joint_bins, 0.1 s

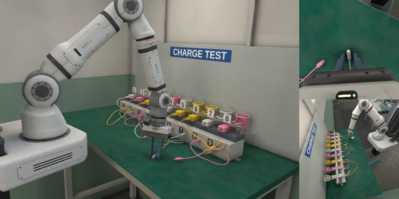R joints 26 41 123 -17 24 153, 413 -200 14, -16 -6 -99, -30 95 -1, 26. Torso joints 534. Base. Camera -308 -822 472, 72 66 -23, 68 -73 2

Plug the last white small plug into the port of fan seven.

128 128 128 128 128 128 0 128 128 128 128
